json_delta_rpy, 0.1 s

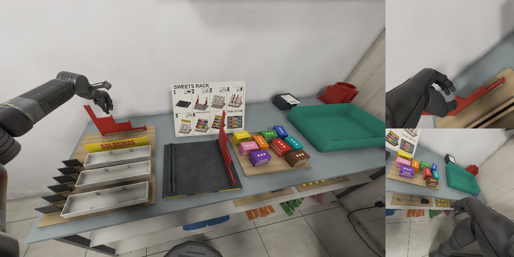R 166 -477 292, 0 0 -100, 95 -30 0, 96, tips 15 -12 123, 21 106 124, 4 106 125, -13 107 122, -28 104 102. L 637 495 190, -1 0 -100, -97 -22 1, 18, tips 15 -31 125, 24 -63 126, 6 -63 125, -10 -40 66, -21 -39 60. Base. Camera 85 8 612, 73 7 -68, 9 -100 0

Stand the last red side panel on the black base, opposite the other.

{"left": {"position": {"x": 0.7, "y": 3.9, "z": -3.4}, "rotation": {"roll": -0.2, "pitch": 0.1, "yaw": 0.5}, "grip": 0.19}}
